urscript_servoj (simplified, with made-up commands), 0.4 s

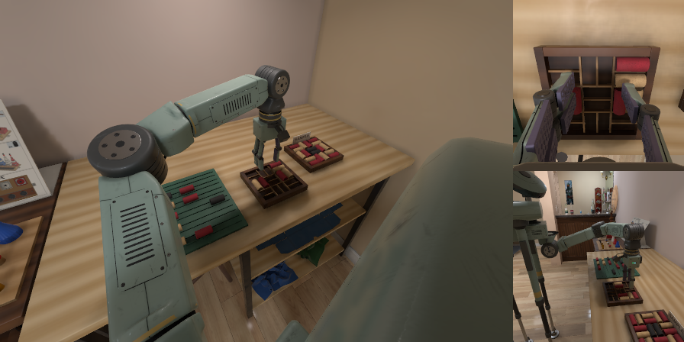R joints 10 108 85 82 73 97 101, 569 -451 77, 1 0 -100, -26 -97 0, 54. Torso joints 595. Base. Camera 217 -59 474, 55 -53 -65, -70 -72 0
servoj([0.1725, 1.8895, 1.4909, 1.4297, 1.2710, 1.6897, 1.7695])
rq_move(139)
set_torso([0.595])
set_base([0.000, 0.000, 0.0000])

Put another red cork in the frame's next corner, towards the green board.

servoj([-0.1391, 1.8831, 1.4121, 1.6617, 1.2455, 1.6954, 1.8348])
set_base([0.000, 0.000, -0.0001])
